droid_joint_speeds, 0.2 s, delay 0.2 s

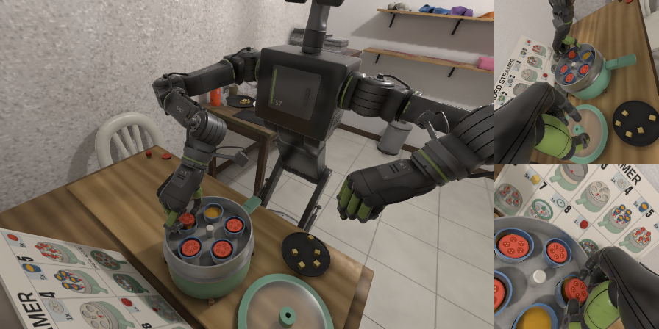R joints 80 17 -83 89 46 -79 68, 562 8 950, 0 0 -100, 99 11 0, 17, tips 17 24 106, 17 68 107, 6 44 68, -10 41 60, -21 41 54. L joints 92 82 -77 110 114 -71 -31, 407 312 1067, 1 0 -100, -50 86 -1, 9, tips 15 -29 124, 15 -64 125, 6 -43 75, -10 -40 66, -21 -39 59. Torso joints 426. Base. Camera 772 302 1378, -67 -45 -59, -60 80 8

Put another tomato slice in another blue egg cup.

[0.00, 0.00, 0.00, 0.00, 0.00, 0.00, 0.00, 0.71, -0.006, -0.020, 0.003, -0.005, 0.028, 0.001, 0.000, 0.000, 0.015, 0.001, -0.001, 0.011, 0.000, 0.000, 0.000, 0.00, 0.00, 0.00, 0.00, 0.00, 0.00, 0.00, 0.91, 0.000, 0.000, 0.000, 0.000, 0.000, 0.000, 0.000, 0.000, 0.000, 0.000, 0.000, 0.000, 0.000, 0.000, 0.000, 0.000, 0.000, 0.000, 0.00]
